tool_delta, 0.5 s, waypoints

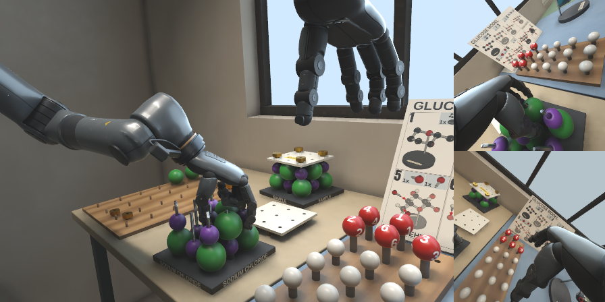R 127 37 380, 0 100 0, 80 0 60, 96, tips 17 -13 122, 29 106 123, 6 107 125, -18 107 121. L -15 244 550, -1 100 0, -100 -1 -9, 37, tips 17 -10 124, 27 -81 125, 6 -44 65, -13 -41 58. Base. Camera 329, -2 20 98, 100 8 0

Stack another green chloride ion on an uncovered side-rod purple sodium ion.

R500500500 L496501461500500500499t500499500i501499500m500500508r500501509 B500500500
